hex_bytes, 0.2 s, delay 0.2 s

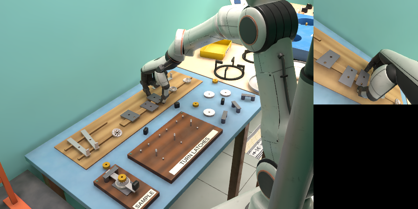R -35 709 1077, 0 100 0, -74 0 67, 36, tips 21 26 176, 21 105 178, 9 62 101, -14 57 91, -30 56 82. Base. Camera 736, -2 57 82, 100 4 0

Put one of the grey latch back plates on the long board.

7BC7F37FF800800800D918008008008008008008008017E480180D7E17F780B7EE800800800
